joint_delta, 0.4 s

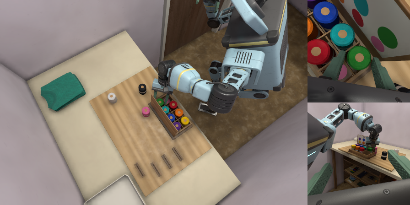R joints 67 7 -1 133 -78 85 -32, 372 -61 243, -12 99 2, 95 11 28, 110. L joints 16 124 8 116 -91 86 133, 422 523 86, -8 53 -84, 99 14 0, 52. Torso joints 278. Base. Camera 336 867 1051, 11 -31 -94, -93 -38 1

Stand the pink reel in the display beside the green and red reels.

R500500500498500500499500 L498554553434581542472500 B500500500
